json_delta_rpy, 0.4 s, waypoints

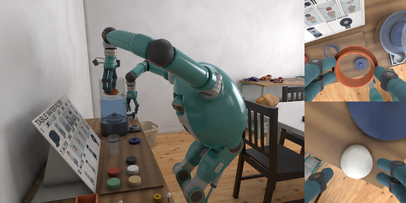R 393 -276 64, 0 0 -100, 53 -85 0, 63, tips 0 -41 146, 12 39 147, -12 39 147. L 524 129 292, 5 -3 -100, -33 -94 1, 54, tips 0 35 145, 12 -35 147, -12 -36 147. Base. Camera 515 1054 438, -19 -95 -23, -98 20 -2

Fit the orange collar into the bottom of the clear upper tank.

{"right": {"position": {"x": 0.0, "y": -0.1, "z": 0.1}, "thumb": {"thumb_x": 0.0, "thumb_y": 0.1, "thumb_z": 0.0}, "index": {"index_x": 0.0, "index_y": 0.4, "index_z": 0.0}, "middle": {"middle_x": 0.0, "middle_y": 0.1, "middle_z": 0.0}}, "left": {"position": {"x": -2.4, "y": -102.5, "z": 69.5}, "rotation": {"roll": -1.2, "pitch": -1.1, "yaw": 11.9}, "grip": 0.31, "thumb": {"thumb_x": 0.0, "thumb_y": -10.0, "thumb_z": -1.6}, "index": {"index_x": 0.0, "index_y": 8.9, "index_z": -1.8}, "middle": {"middle_x": 0.0, "middle_y": 8.8, "middle_z": -1.2}}}
